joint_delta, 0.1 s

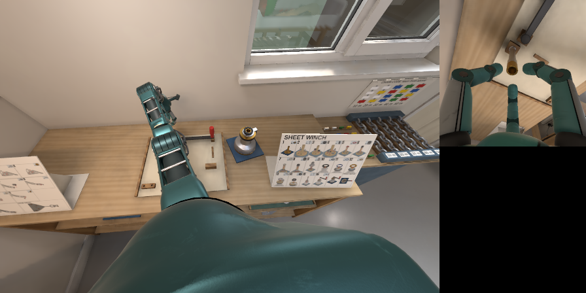R joints -7 61 43 -15 -67 -157, 722 55 185, 0 0 -100, -97 25 0, 38, tips 0 -27 152, 24 14 152, -24 14 152. Torso joints 685. Base. Camera 97 -24 768, 53 -19 -83, -33 -94 0

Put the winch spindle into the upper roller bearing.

R500498496499506502501t500499500i500500500m500500500 B500500500
